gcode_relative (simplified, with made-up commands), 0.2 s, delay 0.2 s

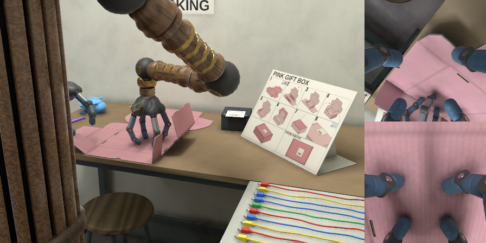R 617 -39 19, -1 -1 -100, 71 71 -2, 79, tips 0 -53 178, 44 0 176, 0 45 176, -45 0 176. L 477 173 99, -7 -53 -85, 11 84 -53, 97, tips 0 62 180, 55 0 179, 0 -54 179, -55 0 179. Base. Camera -822 -729 626, 89 34 -32, 35 -94 -1

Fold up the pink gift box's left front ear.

T1 G91 G1 X0.0 Y0.0 Z0.0 A0.0 B0.0 C0.0 S85.4
T1 M100 (index) 1.6 0.1 0.2
T1 M100 (middle) 0.0 1.1 0.1
T2 G91 G1 X0.2 Y-19.4 Z5.9 A0.0 B0.0 C0.0 S83.0
T2 M100 (thumb) 0.0 -2.2 -0.4
